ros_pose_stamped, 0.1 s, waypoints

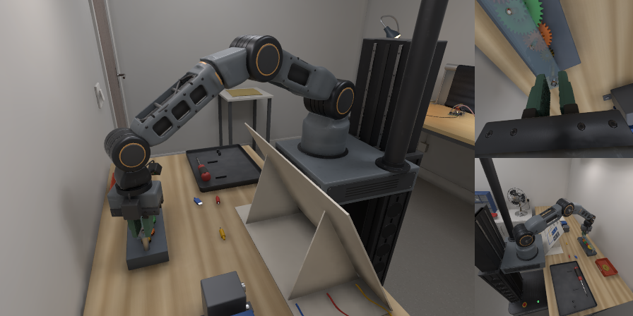R 621 185 98, -1 0 -100, -97 25 1, 16. Base. Camera 566 717 498, -26 -86 -43, -96 29 -1
pose: {position: {x: 0.6215, y: 0.1852, z: 0.0981}, orientation: {x: 0.612, y: -0.791, z: -0.001, w: 0.004}}
gripper: {position: 0.0158}
base: {forward: 0.0000, left: 0.0000, turn_left: 0.000}

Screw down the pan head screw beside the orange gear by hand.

pose: {position: {x: 0.6214, y: 0.1852, z: 0.0985}, orientation: {x: 0.793, y: -0.609, z: -0.002, w: 0.001}}
